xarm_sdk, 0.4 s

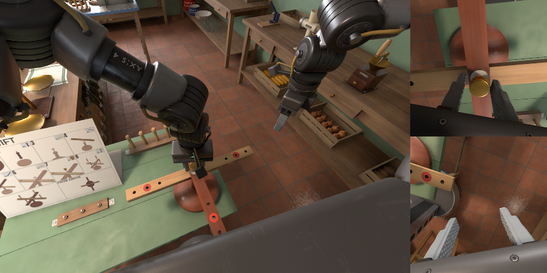R 399 -357 312, 0 0 -100, 61 -79 0, 65. L 372 -58 206, 0 0 -100, 22 98 0, 38. Base. Camera 121 -22 704, 58 -17 -80, -28 -96 0
right.set_servo_cartesian([399.4, -357.4, 311.7, -179.8, -0.2, 37.5])
right.set_gripper_position(506)
left.set_servo_cartesian([372.5, -58.3, 206.2, 179.9, 0.2, 167.6])
left.set_gripper_position(297)
base.move(0.0, 0.0, 0.0)

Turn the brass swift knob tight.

right.set_servo_cartesian([399.5, -356.9, 311.8, -179.8, -0.2, 37.5])
left.set_servo_cartesian([372.3, -57.6, 206.9, 179.8, 0.2, 216.5])
